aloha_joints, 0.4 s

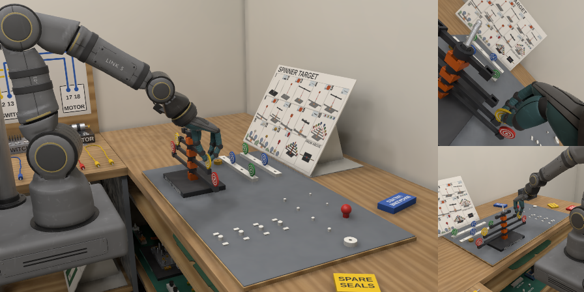R joints 16 -16 11 140 10 18 -8, 409 -8 122, 2 -1 -100, 100 -6 2, 0, tips 12 33 104, 20 45 105, 6 46 105. Torso joints 492. Base. Camera -5 -1045 487, 38 88 -29, 91 -41 -4
[0.272, -0.278, 0.197, 2.439, 0.168, 0.309, -0.145, 0.00, 0.012, 0.033, 0.104, 0.020, 0.045, 0.105, 0.006, 0.046, 0.105, 0.492, 0.000, 0.000, 0.000]

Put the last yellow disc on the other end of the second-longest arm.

[0.271, -0.278, 0.197, 2.439, 0.169, 0.309, -0.145, 0.05, 0.012, 0.031, 0.104, 0.020, 0.047, 0.105, 0.006, 0.049, 0.105, 0.492, 0.000, 0.000, 0.000]
